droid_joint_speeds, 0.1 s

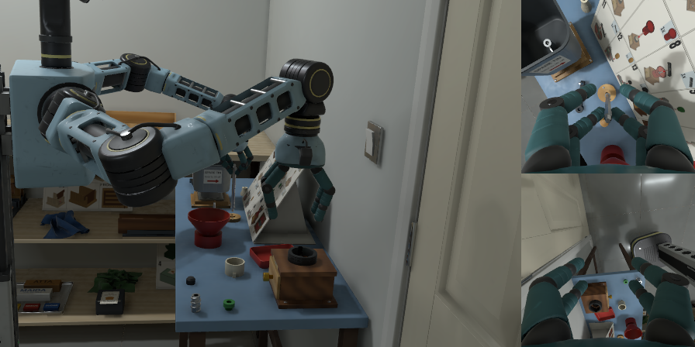R joints 63 78 -40 98 -92 114 35, 423 -448 339, 0 0 -100, -95 31 0, 62, tips 19 -39 131, 19 39 131, -19 38 131, -19 -39 131. L joints 100 48 -119 74 -98 66 -12, 603 399 176, 23 26 -94, 75 -66 0, 30, tips 19 23 131, 19 -23 131, -19 -11 130, -19 11 129. Torso joints 765. Base. Camera 25 -1286 653, 35 90 -27, 93 -35 6

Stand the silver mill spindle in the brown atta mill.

[0.01, -0.01, 0.00, 0.00, -0.01, 0.01, 0.01, 0.45, 0.000, 0.000, 0.000, 0.000, 0.000, 0.000, 0.000, 0.000, 0.000, 0.000, 0.000, 0.000, 0.16, -0.20, 0.04, 0.48, -0.04, 0.26, 0.61, 0.73, 0.000, 0.000, 0.000, 0.000, 0.000, 0.000, 0.000, 0.000, 0.000, 0.000, 0.000, 0.000, 0.000, 0.000, 0.000, 0.00]
